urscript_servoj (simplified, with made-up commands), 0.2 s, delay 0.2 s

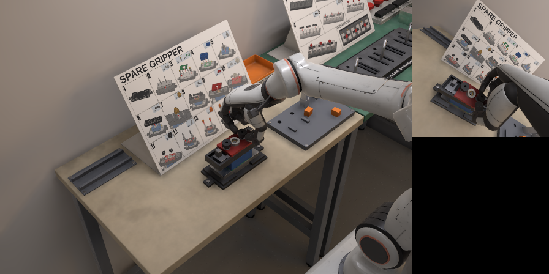R joints -1 -22 126 -11 44 -12, 507 29 92, 1 0 -100, 100 2 1, 15, tips 23 41 155, 28 90 157, 9 64 98, -14 60 88, -31 58 79. Torso joints 345. Base. Camera -168 690 942, 58 -46 -67, -65 -76 -4
servoj([-0.0135, -0.3805, 2.2068, -0.1896, 0.7690, -0.2104])
rq_move(227)
set_thumb([0.023, 0.041, 0.155])
set_index([0.028, 0.090, 0.157])
set_middle([0.009, 0.064, 0.098])
set_ring([-0.014, 0.060, 0.088])
set_little([-0.031, 0.058, 0.079])
set_torso([0.345])
set_base([0.000, 0.000, 0.0000])

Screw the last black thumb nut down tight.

rq_move(252)
set_thumb([0.010, 0.050, 0.154])
set_index([0.040, 0.080, 0.156])
set_middle([0.009, 0.064, 0.097])
set_ring([-0.014, 0.060, 0.089])
set_little([-0.030, 0.058, 0.078])
set_base([0.000, 0.000, -0.0002])
